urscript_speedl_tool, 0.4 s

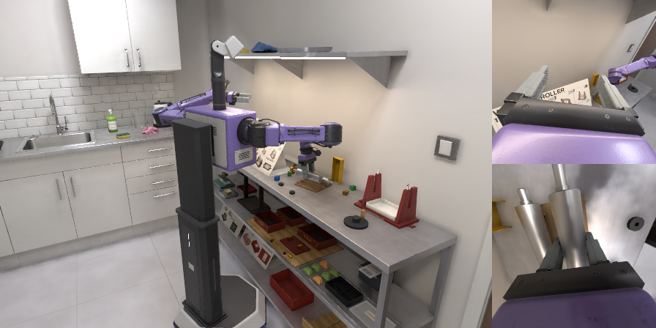R 326 624 1567, 11 99 -12, -75 0 -66, 44. L 9 256 1910, 99 7 -12, -13 7 -99, 94. Base. Camera 691, -1 33 94, 100 2 0

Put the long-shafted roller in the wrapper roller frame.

speedl(in_tool([0.000, 0.000, 0.000, 0.00, 0.00, 0.00]), a=5) # right
rq_move(164) # right
speedl(in_tool([0.000, 0.000, 0.000, 0.00, 0.00, 0.00]), a=5) # left
rq_move(0) # left
set_base([0.000, 0.000, 0.000])
